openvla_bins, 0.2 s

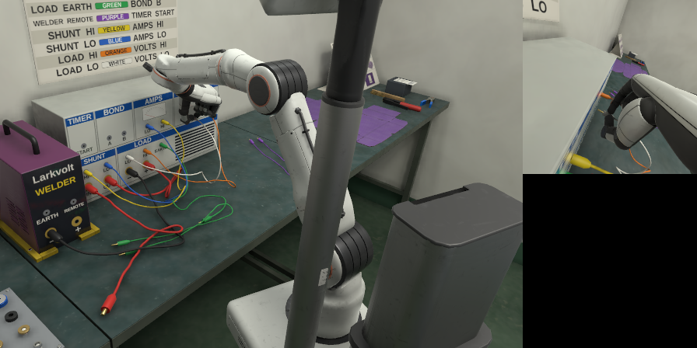R -223 -182 1407, -18 66 73, 65 -47 59, 0, tips 25 52 154, 26 77 157, 9 65 88, -14 62 79, -32 60 71. Base. Camera 717, 8 -87 -49

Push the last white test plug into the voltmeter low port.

125 126 130 128 127 127 1 128 128 128 128 128 128 128 128 128 128 128 128 128 128 128 128 128 128
